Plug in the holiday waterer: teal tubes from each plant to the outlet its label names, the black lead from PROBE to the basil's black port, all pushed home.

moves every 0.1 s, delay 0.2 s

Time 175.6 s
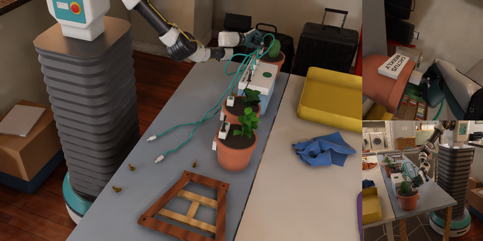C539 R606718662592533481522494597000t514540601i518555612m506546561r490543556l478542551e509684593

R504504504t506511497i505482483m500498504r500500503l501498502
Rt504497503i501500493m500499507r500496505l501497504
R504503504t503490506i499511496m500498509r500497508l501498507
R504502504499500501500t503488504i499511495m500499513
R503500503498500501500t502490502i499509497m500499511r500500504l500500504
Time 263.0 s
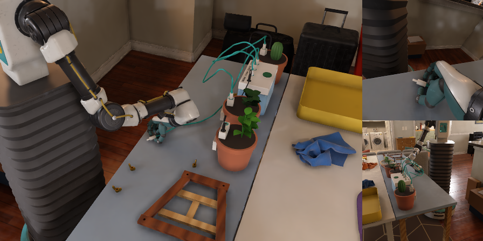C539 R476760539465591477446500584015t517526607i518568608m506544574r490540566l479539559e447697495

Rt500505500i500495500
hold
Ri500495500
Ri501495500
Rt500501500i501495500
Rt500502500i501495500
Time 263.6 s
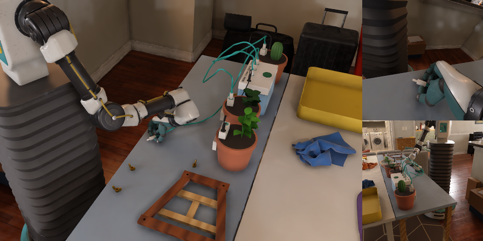C539 R476760539465591477446500584008t518531607i518563608m506544574r490540566l479539559e447697495

Rt500503500i500495500
Rt500503500i500495500
Rt501505497i501494497
Rt502517490i504484489m500500498r500500498l500500498
Rt504526482i506476481m500500497r500500497
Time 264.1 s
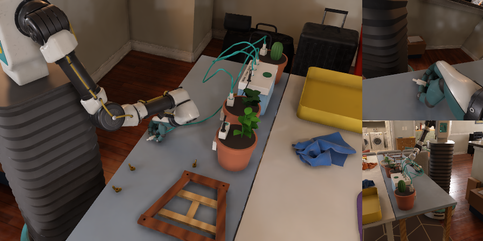C539 R476760539465591477446500584003t517533607i518558609m506544574r490540566l479539559e447697495

Rt504529480i506474479m500500497l501500497
Rm500500497r500500497
Rm500500497r500500497l501501498
Rm500500497r500500497l500500498
Rt504527479m500500497r500500497l500500498
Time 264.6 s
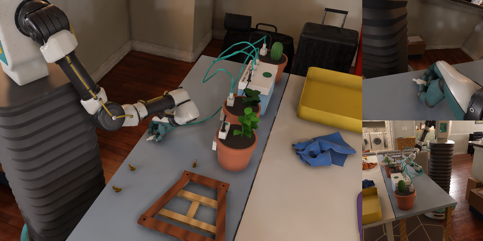C539 R476760539465591477446500584000t518535606i519557608m506544569r490540562l479539556e447697495

hold
Ri506473477m500500497r500501497l500501498
R503498500
R504491499
R508479498498501497500m500501498r499501499l500501498
R512471496495502493500
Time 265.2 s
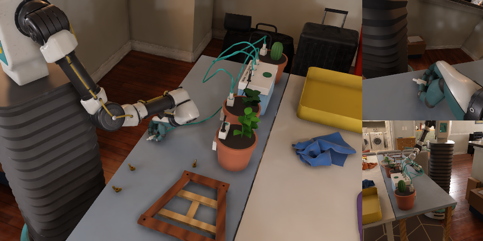C539 R477759539465591477446500584000t518536606i519558608m506544565r491541557l479540553e447697494

R515471496493505489500
R517479497492506486500r500501499
R519485498493507484500
R519487499493508484500
R518487498494508483500
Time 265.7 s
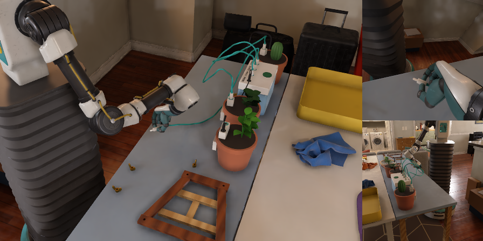C539 R483745537479593470454518587000t518536606i519558608m506545563r490542556l478541551e447695485

R518486499495508483500
R518485499497508483500
R518484499498509483500
R517483499498509483500
R516482499499508483500
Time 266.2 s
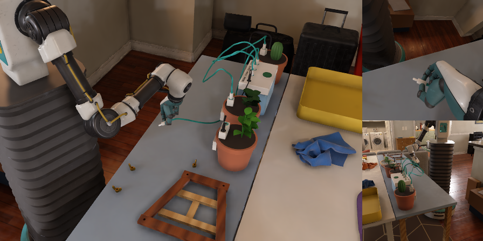C539 R492737536503593464476536590000t518536606i519558608m506545563r490542556l478541551e444695481

R516481499500508483500
R516480498500508483500
R515479497501509482500
R515480496501509482500
R516480495501508483500
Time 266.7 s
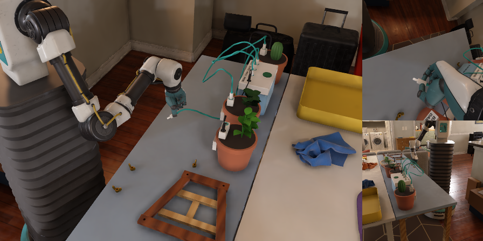C539 R501725535525589461502540592000t518536606i519558608m506545563r490542556l478541551e441695477

R517481494501508483500
R519482493502509483500
R520484491502509483500
R523485490501509483500
R526486489500509483500
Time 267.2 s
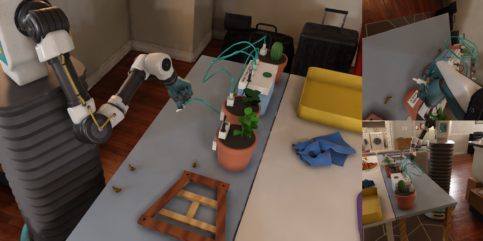C539 R508715533543580458526533591000t518536606i519558608m506545563r490542556l478541551e438695475

R529487488500510483500
R532488488500509483500
R535490488500509483500
R537491488499509483500
R539491487498508482500
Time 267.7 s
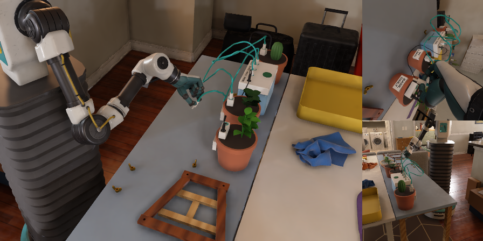C539 R522706526557565450550520584000t518536606i519558608m506545563r490542556l478541551e438695474

R540493487498507482500
R537496489498505484500
R533501491497504487500
R525507494498502490500
R517511497498501493500
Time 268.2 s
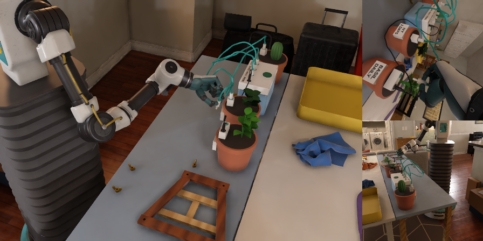C539 R542699519567544440566504575000t518536606i519558608m506545563r490542556l478541551e443694478

R509509499
R504505500
hold
Rt504528479i506472477r500501500l500501500
hold
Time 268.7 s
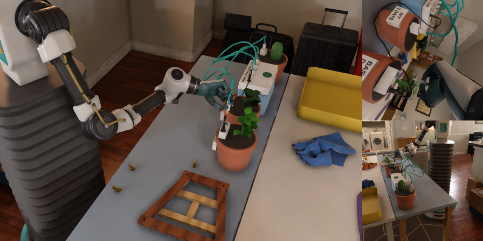C539 R548702517569537438567500574000t518536606i519558608m506545563r490542556l478541551e443695479

hold
hold
hold
hold
hold
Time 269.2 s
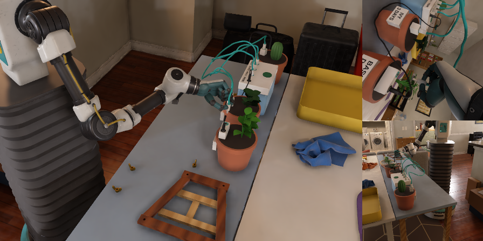C539 R548702517569537438567500574000t517536606i519558608m506545563r490543556l478542551e443695479

hold
R502510498501500499500
R502517497501500498500
R501522497501500498500
R501522498501500499500
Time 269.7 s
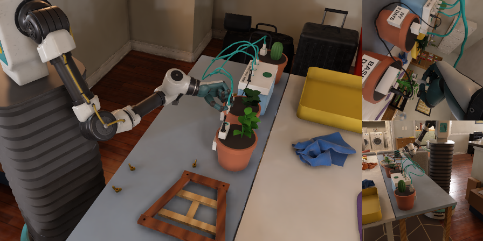C539 R548704516569536438567498574000t517536606i519558608m506545563r490543556l478542551e442695478

R502520499501500499500
R503515500
hold
R502505501
hold
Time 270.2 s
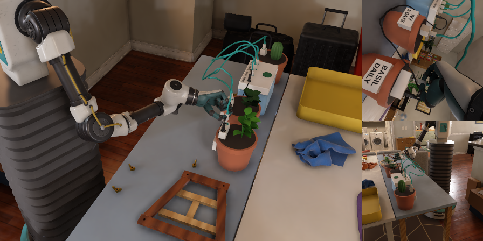C539 R548712516570536438567496574000t517536606i519558608m506545563r490543556l478542551e440696479

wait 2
R502504500
R502505499
R502507499
R503507500
R503508501
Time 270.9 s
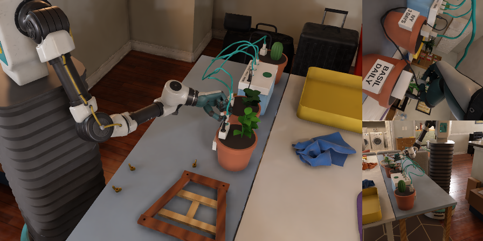C539 R547712516570536438567496574000t517536606i519558608m506545563r490543556l478542551e439696479

R502507501
R502507500501500499500
R502508499501500498500
R502507499501500499500
hold
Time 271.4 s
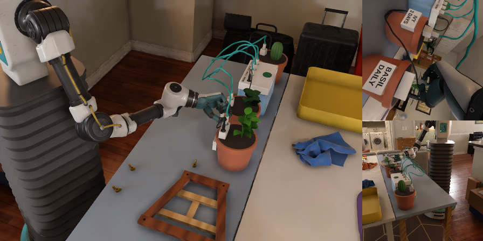C539 R547714516571535438567495574000t517536606i519558608m506545563r490543556l478542551e439696479

R503506499
hold
hold
hold
R502511498503500498500
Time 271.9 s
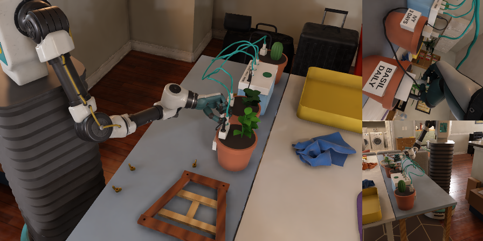C539 R547714516571535439567494574000t516536606i519558608m506545563r490543556l478542551e439696479

R502515497505500496500
R501515497504500497500
R502512497
hold
hold
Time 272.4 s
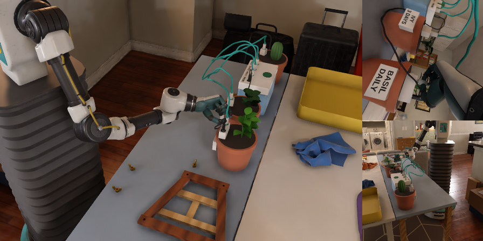C539 R547716516573535441566486574000t515537606i519558608m506545563r490543556l478542551e438696478

R502514496502501499500
R502517496503500497500
R502517496502500498500
R502515496
hold
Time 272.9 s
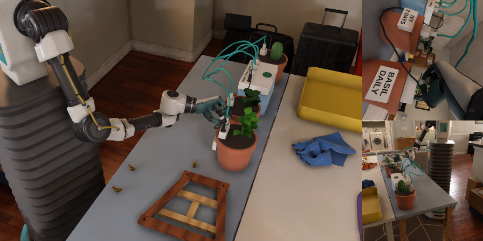C539 R547717516574534442566481573000t512538605i519559608m506545563r490543556l478542551e438696478

hold
R502517495501501500500
R503519495503501499500
R502519495502500499500
hold
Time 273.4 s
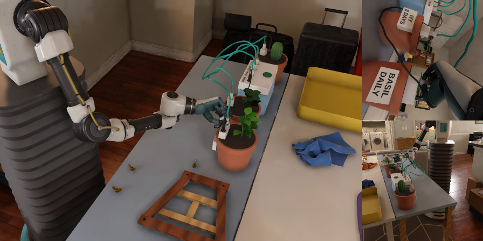C539 R548717516574534443566479573000t511539604i519559608m506545563r490543556l478542551e438696478

hold
hold
R502510497495501505500
R502507499492501508500
R503505499492500507500
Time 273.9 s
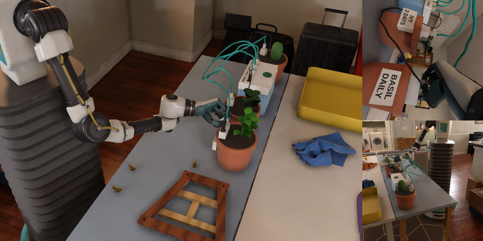C539 R547718515574535443566479573000t510539604i519559607m506545563r490543556l478542551e438696478

R503504499494500505500
R503504499496500503500
hold
hold
R502504499t509525481i506472479
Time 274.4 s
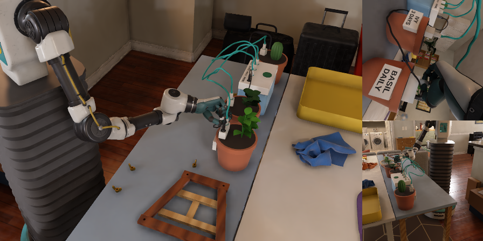C539 R547718515572535440567490574000t513538604i519559607m506545563r490543556l478542551e438697479

Rt507519488i504477485m500500502r500499502l500499501
R503503500t505505497i501492495m500500506r500496504l501498505
Rt504493501i499504500m500497509r500498508l501497506
R502503500t505492502i499506500m500499508r500499507l501498506
R501503500t505493502i499506500m500499504l500499505
R500502502t503495502i499504501m500500502r500500502
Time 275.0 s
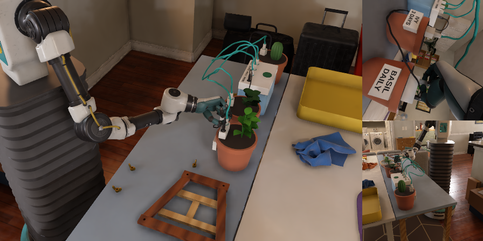C539 R548718516571535439567491574005t516532605i518562607m506543572r490540563l479539557e438697479

R498501504t503497501i500501500m500501502r500500501l500500503
R495499508i500499500r500500501
R492496510l501500500
R491494510t499501500l500500499
R491493509t498502499
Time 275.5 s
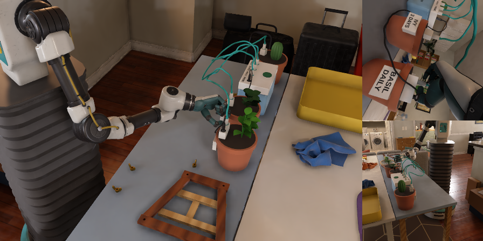C539 R545716518571535439567491574012t520528607i518565608m506544574r490540566l479539561e436698481

R494494507
R497496506
hold
hold
R502502501
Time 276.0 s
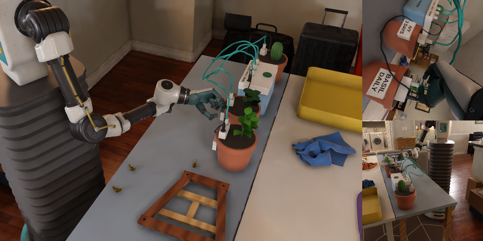C539 R541712521571535439567491574010t518529606i518564608m506544575r490540566l478539560e434699482

hold
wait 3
R502504501
hold
hold
hold
